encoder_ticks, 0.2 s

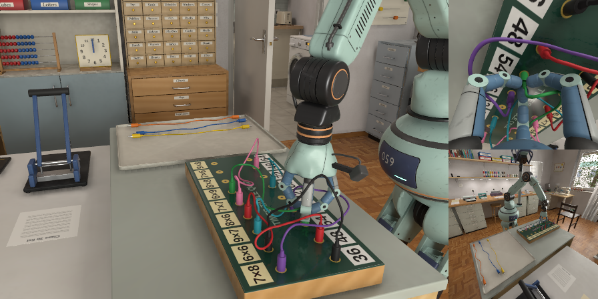R joints -25 39 100 -5 36 30, 457 221 62, 1 -1 -100, 100 0 1, 8, tips 0 -11 132, 12 7 132, -10 5 132. Torso joints 302. Base. Camera 768 777 436, -24 -90 -37, -96 26 0
1760,2491,3185,1989,2453,2385,8,0,-11,132,12,7,132,-10,5,132,302,0,0,2048

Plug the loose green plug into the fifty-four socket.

1759,2489,3186,1989,2455,2387,7,0,6,118,-11,-6,110,13,-8,110,302,0,0,2048
